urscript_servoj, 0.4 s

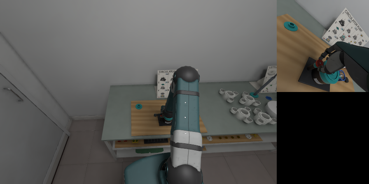R joints 19 56 120 -33 0, 514 -142 872, 0 0 -100, 95 -32 0, 8, tips 8 30 125, 22 63 126, 7 45 69. Torso joints 787. Camera 19 158 1739, 67 -12 -73, -18 -98 0
servoj([0.3348, 0.9714, 2.1016, -0.5744, -0.0051])
rq_move(233)
set_thumb([0.008, 0.030, 0.125])
set_index([0.022, 0.063, 0.126])
set_middle([0.007, 0.045, 0.069])
set_torso([0.787])

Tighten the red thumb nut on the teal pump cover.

rq_move(255)
set_thumb([0.016, 0.039, 0.122])
set_index([0.016, 0.054, 0.123])
set_middle([0.007, 0.045, 0.068])
